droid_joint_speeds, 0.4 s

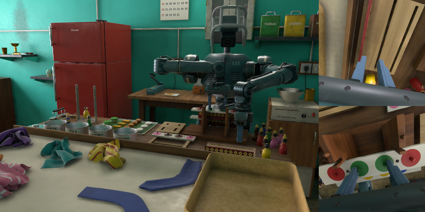R joints 97 18 -89 114 -83 90 -83, 334 -4 154, 0 0 -100, -1 -100 0, 65. L joints 95 18 -106 61 101 -80 -50, 588 129 88, 0 0 -100, -100 1 0, 26. Torso joints 328. Base. Camera 1738 170 475, -92 -32 -22, -33 94 1

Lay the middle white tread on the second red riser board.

[-0.03, 0.00, -0.03, 0.01, -0.05, -0.03, 0.00, 0.50, 0.00, 0.00, 0.00, 0.00, 0.00, 0.00, 0.00, 0.76, 0.000, 0.000, 0.000, 0.000]
